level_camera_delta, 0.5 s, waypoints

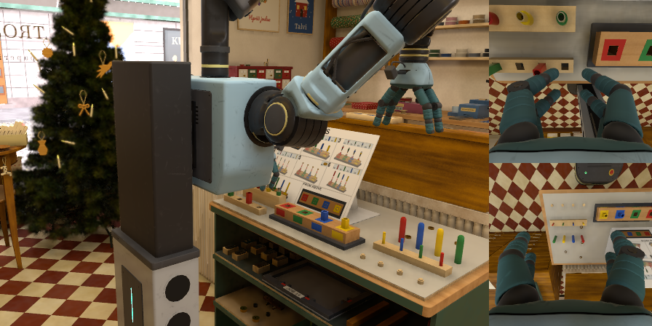R 368 125 953, 0 100 0, -61 0 79, 112, tips 19 -66 131, 19 66 131, -19 66 131, -19 -66 131. L 60 371 1301, 1 100 -1, 61 -1 -79, 31, tips 19 24 131, 19 -24 131, -19 -24 131, -19 24 131. Base. Camera 481, 0 23 97, 100 -1 0

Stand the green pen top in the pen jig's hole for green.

R499500500 L385511621501500501501t500500500i500500500m500500500r500500500 B500500500
